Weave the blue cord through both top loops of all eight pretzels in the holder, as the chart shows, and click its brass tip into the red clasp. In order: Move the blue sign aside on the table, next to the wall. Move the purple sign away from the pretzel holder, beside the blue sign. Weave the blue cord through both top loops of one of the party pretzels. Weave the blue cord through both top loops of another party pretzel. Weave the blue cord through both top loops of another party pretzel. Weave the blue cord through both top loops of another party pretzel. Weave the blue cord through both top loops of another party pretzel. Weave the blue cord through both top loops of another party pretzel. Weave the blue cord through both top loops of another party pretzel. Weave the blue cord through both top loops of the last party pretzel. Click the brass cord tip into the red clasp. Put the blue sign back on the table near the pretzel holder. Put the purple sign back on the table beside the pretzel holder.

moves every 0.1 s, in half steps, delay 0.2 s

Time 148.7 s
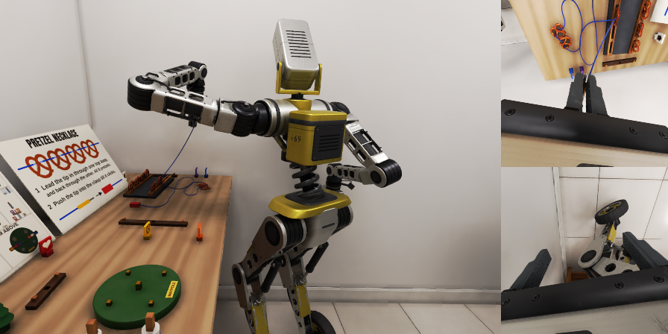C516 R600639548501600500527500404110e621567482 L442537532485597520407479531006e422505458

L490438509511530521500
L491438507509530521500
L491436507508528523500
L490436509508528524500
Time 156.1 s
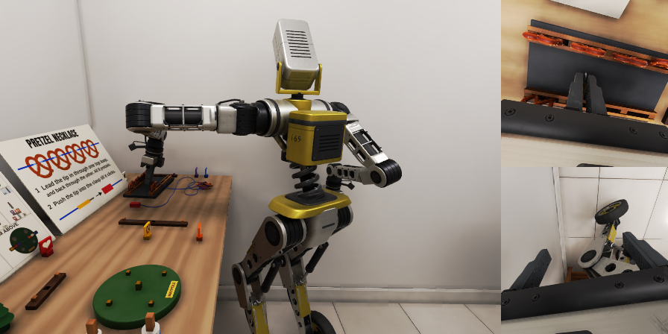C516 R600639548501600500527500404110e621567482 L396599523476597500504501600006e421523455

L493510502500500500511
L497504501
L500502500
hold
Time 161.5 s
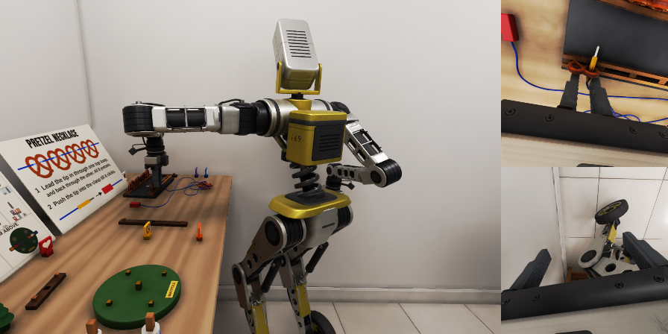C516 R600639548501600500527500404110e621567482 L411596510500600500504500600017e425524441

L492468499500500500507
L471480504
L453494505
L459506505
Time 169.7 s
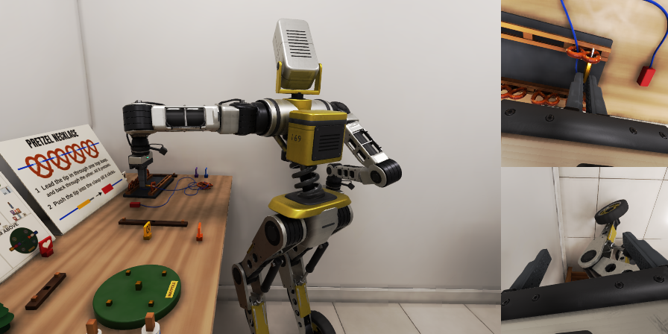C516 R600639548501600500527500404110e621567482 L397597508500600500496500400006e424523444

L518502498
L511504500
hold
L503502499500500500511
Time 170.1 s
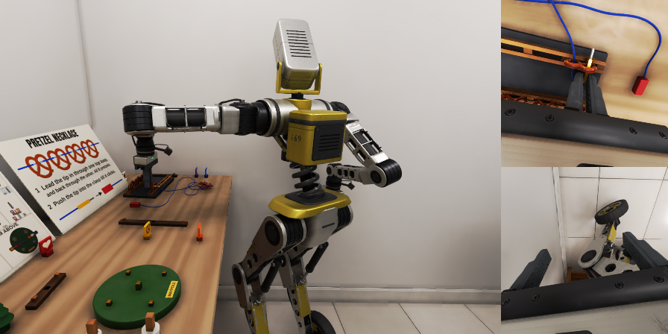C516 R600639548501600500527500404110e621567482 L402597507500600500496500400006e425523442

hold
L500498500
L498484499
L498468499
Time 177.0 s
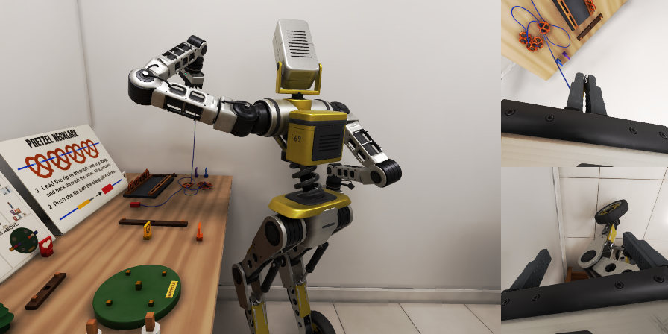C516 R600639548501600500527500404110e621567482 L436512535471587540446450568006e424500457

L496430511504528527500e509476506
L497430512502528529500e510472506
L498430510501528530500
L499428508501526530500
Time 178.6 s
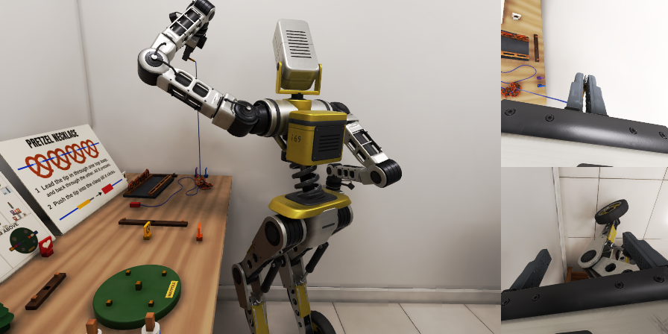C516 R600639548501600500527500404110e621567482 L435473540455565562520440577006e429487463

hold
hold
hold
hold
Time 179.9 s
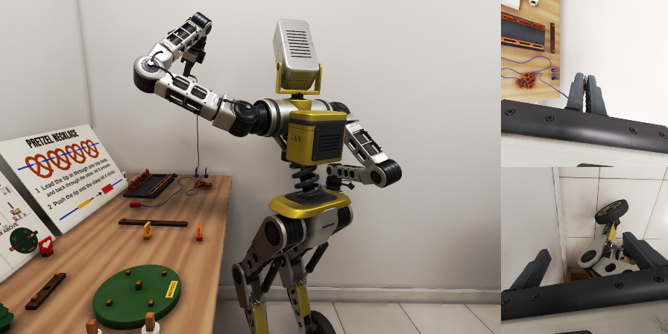C516 R600639548501600500527500404110e621567482 L435493540463577553514449585006e426494461

L504622495480500486500e492534486
L503620497480500486500e491536494
L499620502480500486500e491536501
L494618515480500486500e492526514
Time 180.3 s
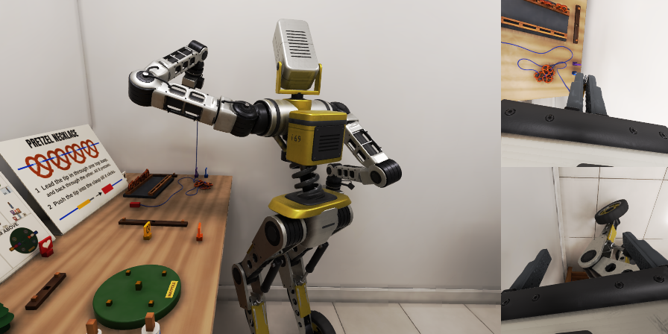C516 R600639548501600500527500404110e621567482 L436520539473587540509461592006e423503458

L491614524480500486500
L488612532480500486500
L486612535479502488500
L484610537479502488500
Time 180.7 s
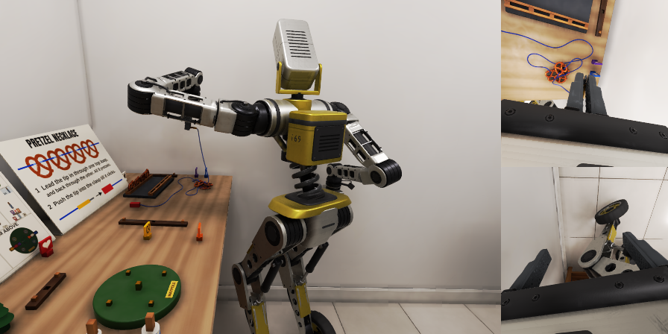C516 R600639548501600501527500404110e621567482 L435546541483595525505475597006e421509461

L480608535479500488500e497524561
L469606531479500488500e501524563
L456602524480500490500
L443592514490500494500
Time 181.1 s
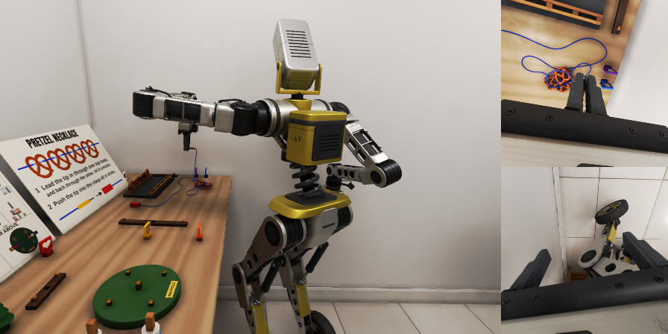C516 R600639548501600500527500404110e621567482 L431570549494599509504491600006e420515473

L432580508
L421562504
L416544506
L421526505
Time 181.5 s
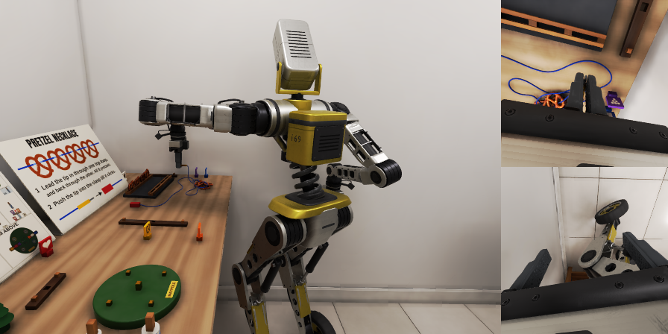C516 R600639548501600500527500404110e621567482 L419591552500600500504500600006e420522482

L429514505
L440508505
L451508504e505500521
L463514502
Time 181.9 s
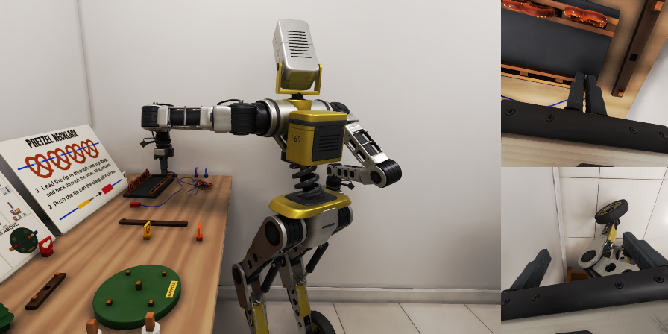C516 R600639548501600500527500404110e621567482 L402599553499600500504500600006e421527485

L473518502
L485518500
L491510501500500500512
hold
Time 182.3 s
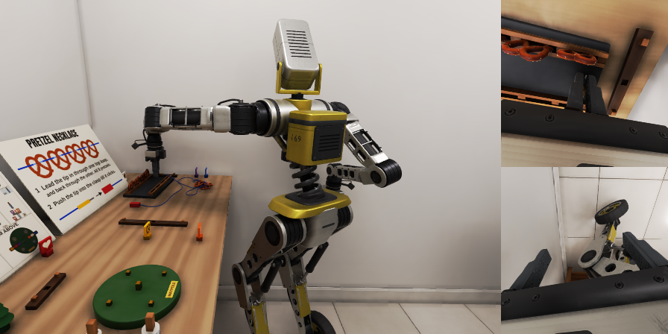C516 R600639548501600500527500404110e621567482 L394602553499600500504500600006e422528489

L500502500
hold
L503500499
L515498500
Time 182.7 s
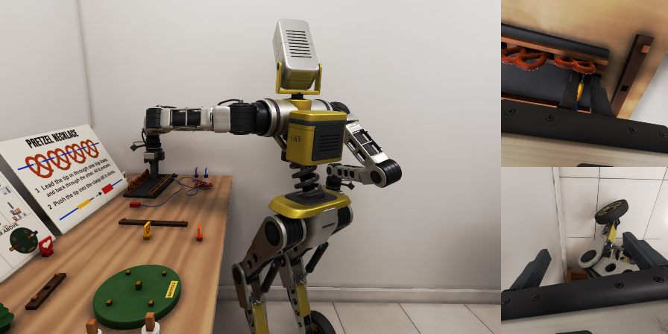C516 R600639548501600500527500404110e621567482 L393603553499600500504500600018e422529490

L530496499
L537498498
L536502497
L522502498499500497500
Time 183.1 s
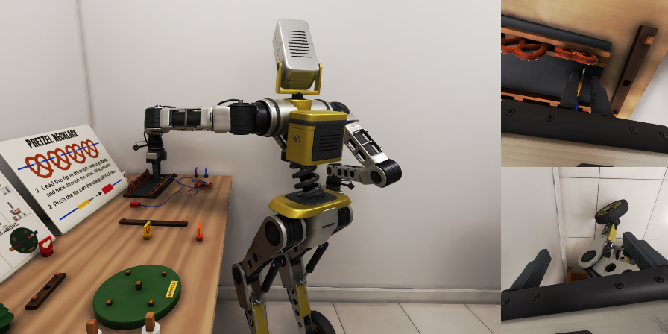C516 R600639548501600500527500404110e621567482 L395603553499600500504500600018e422528488

hold
L502500501
hold
hold
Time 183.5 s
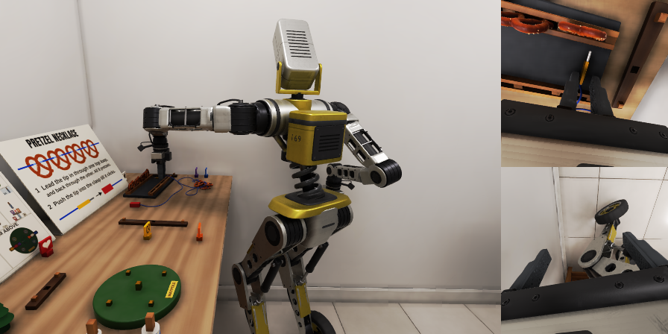C516 R600639548501600500527500404110e621567482 L401603553500600500504500600018e421528487

L503502497500502500500
L507502492500504500500
hold
L501500498500500500482
hold
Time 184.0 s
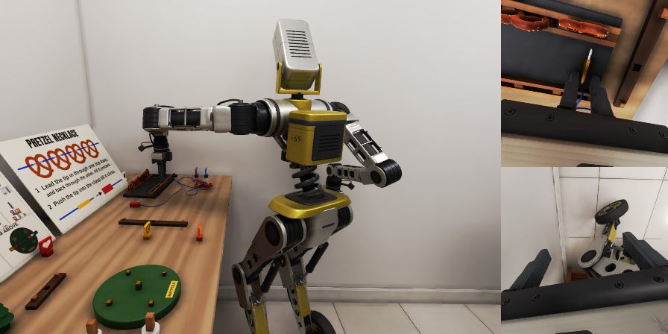C516 R600639548501600500527500404110e621567482 L402603552500600500506500600018e421528486

hold
hold
L501498503
L500482515500488500500
L497468529502468501500
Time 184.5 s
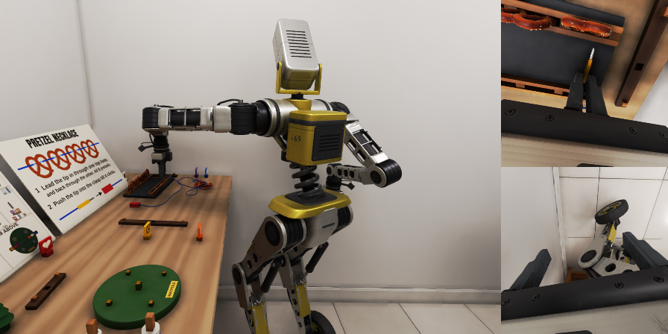C516 R600639548501600500527500404110e621567482 L402603552500600500506500600006e421528485

L491468535500436500500
L483478532500406500500e510492536
L480488518500390500500e507494526
L479494505499386502500e505498510
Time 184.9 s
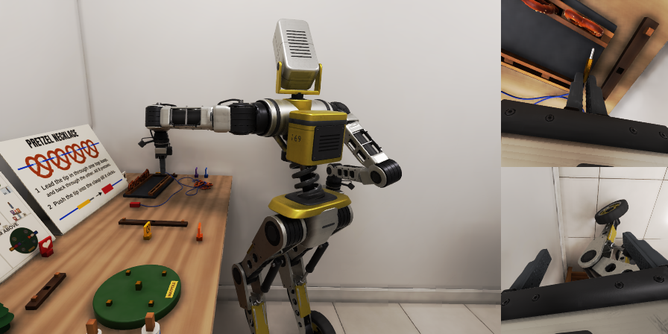C516 R600639548501600501527500404110e621567482 L401598558500600500470500595006e422527490

L479498498500384500500e503496510
L479500498500384500500
L477500499502384501500
L472502500504382501500
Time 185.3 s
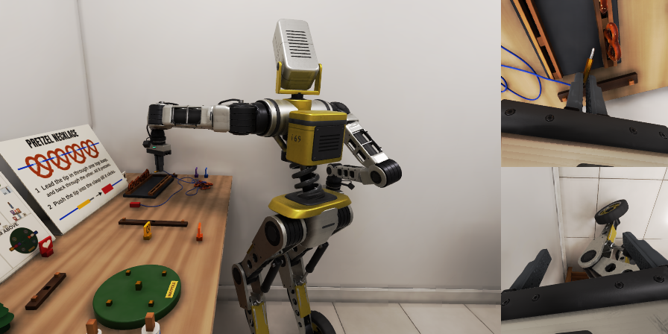C516 R600639548501600500527500404110e621567482 L396596559500600500408500539006e423526494

L467500502507382503500e500496506
L466498506509384504500
L460496508510388506500
L453496505509392510500
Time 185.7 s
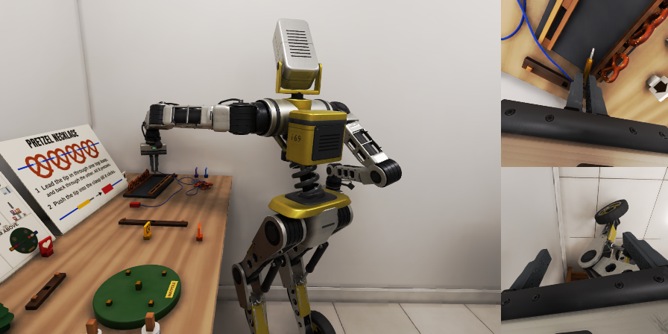C516 R600640548501600500527500404110e621567482 L390597559498600503411499453006e423526495

L444490506508398512500
L440486505506408513500
L448490490504436512500
L458498475503464510500
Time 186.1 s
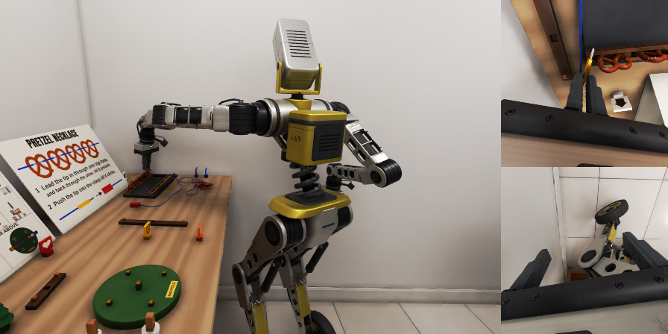C516 R600639548501600500527500404110e621567482 L381595560489599504463500407006e425527498

L475500465502484505500e487488473
Re500502500 L493500463500496500500e484486464
L500500472499500497500
L502502484
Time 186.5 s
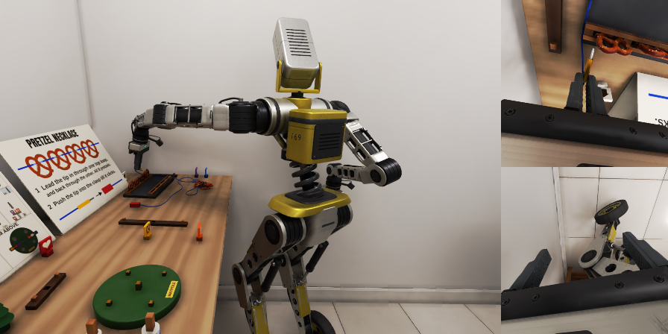C516 R600639548501600501527500404110e621566482 L372594555481598501496501400006e425526499

hold
hold
hold
L513504501500500489500
L526510499499500480500
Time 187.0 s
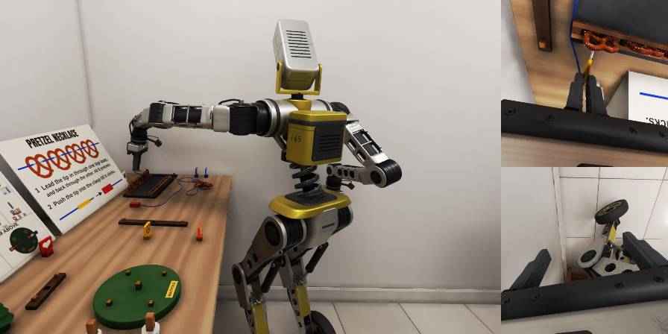C516 R600639548501600500527500404110e621567482 L372594552482598501496500400006e423525495

L530510499498500478500
L529508498498500482500
L528504500500500489500
L526504499500500494500
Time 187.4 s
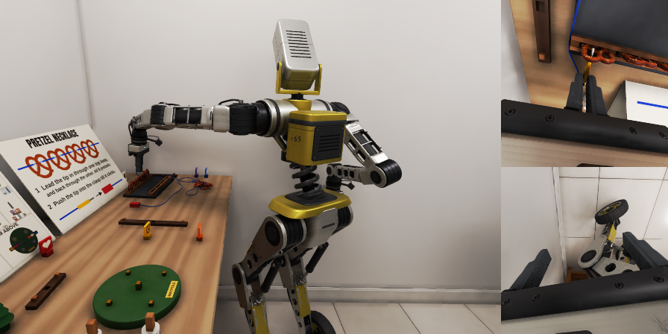C516 R600639548501600500527500404110e621567482 L375596552492600500496500400006e424527497

L517504500
L509504499
L504502500
L502500501500500500511
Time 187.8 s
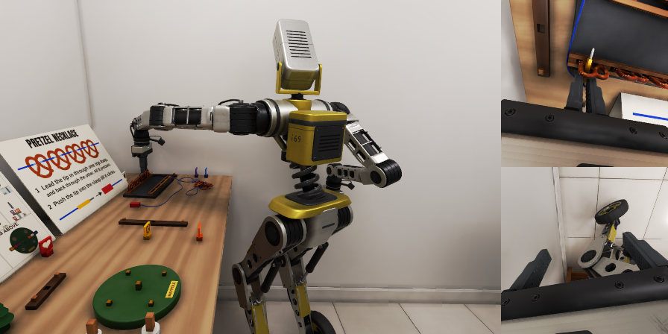C516 R600639548501600500527500404110e621567482 L381597552499600500496500400006e423527495

hold
hold
hold
L500498500
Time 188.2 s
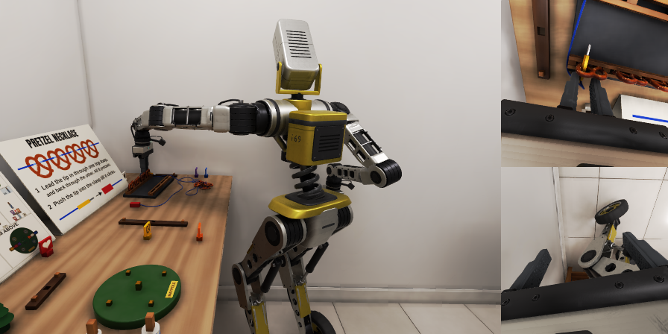C516 R600639548501600500527500404110e621567482 L382597552500600500496500400017e423527494

L498484499
L498468499
L502462501
L508468501498500499507
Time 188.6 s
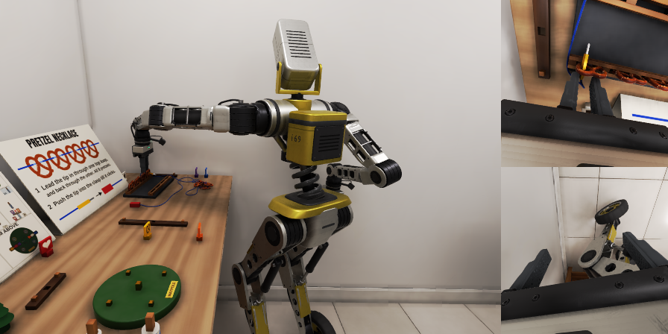C516 R600639548501600500527500404110e621567482 L382596552500600500496500400017e423526494

L529480509
L548494515
L543504510e495490485
L527512502e496494488
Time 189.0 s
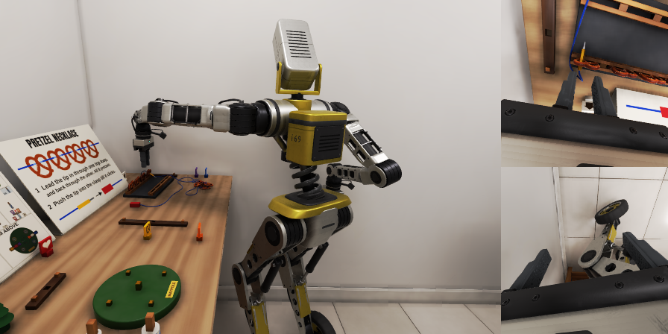C516 R600639548501600500527500404110e621567482 L385589553500600500496500400024e423523492

L513524499e498504495
L504530500
L499518502
hold
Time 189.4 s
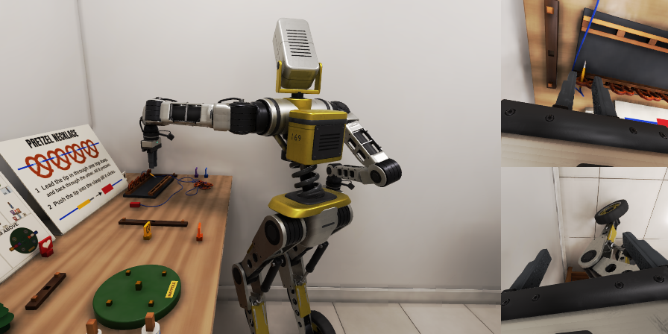C516 R600640548501600501527500404110e621567482 L391592554500600500496500400024e422523490

hold
hold
L500506500500500500493
L500514500
L500532500
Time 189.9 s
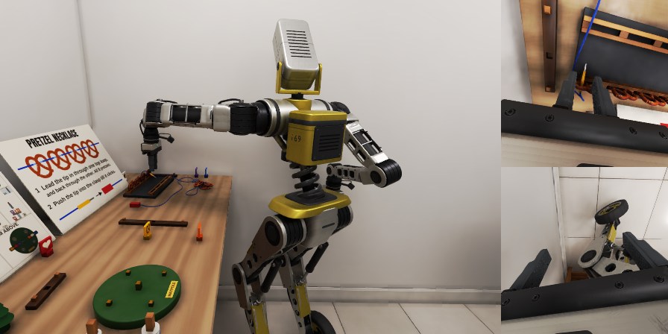C516 R600639548501600500527500404110e621567482 L391594554500600500496500400024e422524491

L500542500
L500532500
L500512500502500501482
L500502500
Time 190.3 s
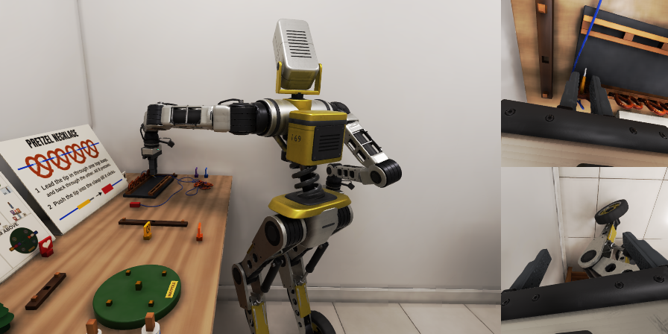C516 R600639548501600500527500404110e621567482 L391600554500600499496499400017e423527492

L500502500
hold
hold
L506502500
L515504500
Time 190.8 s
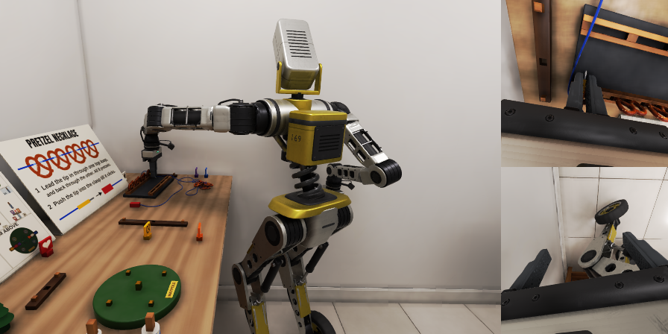C516 R600639548501600500527500404110e621567482 L391602554500600500496500400006e423528492

L524506499
L529508496498500493500
L529506492496500471500
L529502488494500448500
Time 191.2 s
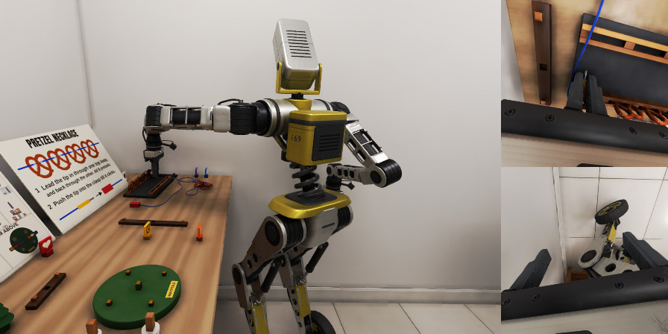C516 R600639548501600500527500404110e621567482 L394602554499600501496501400006e422527490

L522498487499500448500
L518496488501502464500
L511500489499502480500
L506506496499500491511
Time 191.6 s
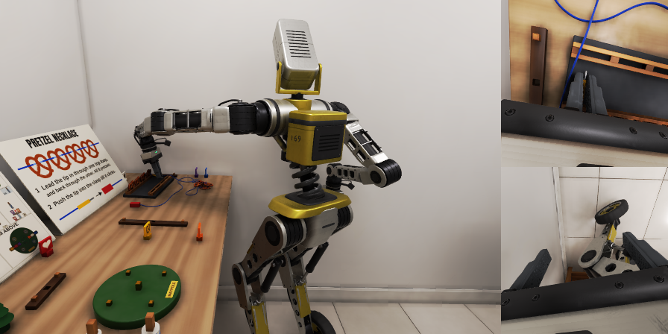C516 R600639548501600500527500404110e621567482 L399602552531595499496501400006e424532495

hold
hold
L489500500500500517500
L474502501501500541500
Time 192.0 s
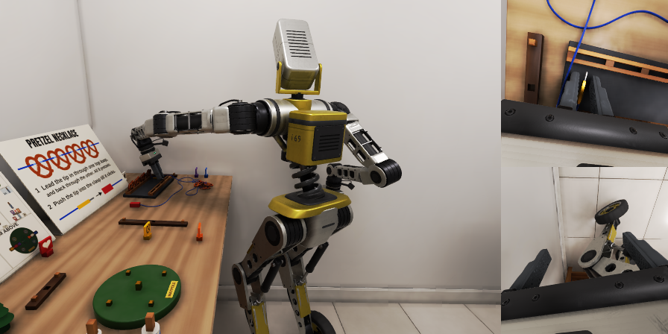C516 R600639548501600500527500404110e621567482 L401603551537593499496501400017e425534498

L467500502502500550500e480464451
L467502502501500546500e489468468
L476502501503500531500
hold
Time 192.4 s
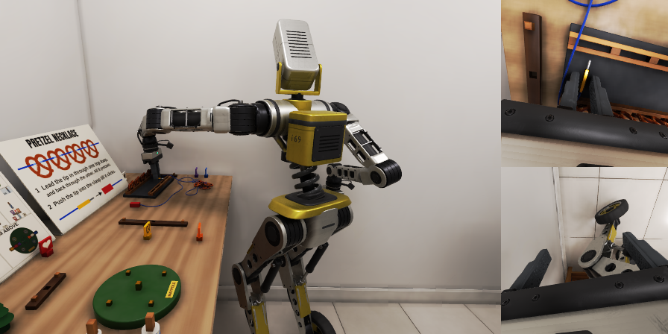C516 R600640548501600501527500404110e621567482 L395603551510600499496500400017e422529491

hold
L499500502500500500500
hold
L499500502500502500500
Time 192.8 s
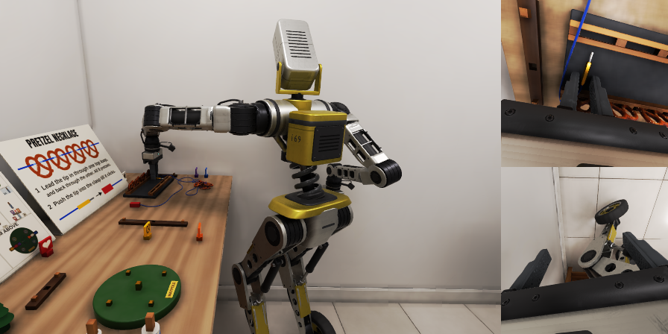C516 R600639548501600500527500404110e621567482 L393603551500600500496500400017e421527488

L495502502500504500500
hold
L497502501500502500482
hold
hold
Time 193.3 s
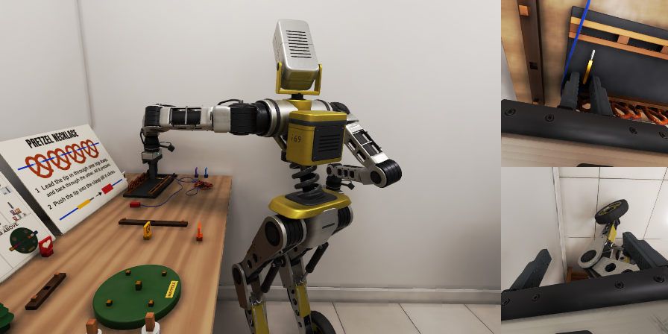C516 R600639548501600500527500404110e621567482 L392603551500600500494500400017e422527489

hold
hold
L502490501500524500500
L505476504500562500500
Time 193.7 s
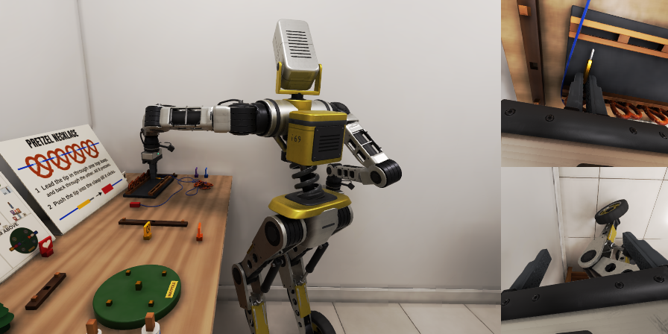C516 R600639548501600500527500404110e621567482 L392603551500600500493500400006e422527489

L508470507500584500500
L512474509498590499500e501488503
L510478506497590501500e500484504
L511482504500590500500
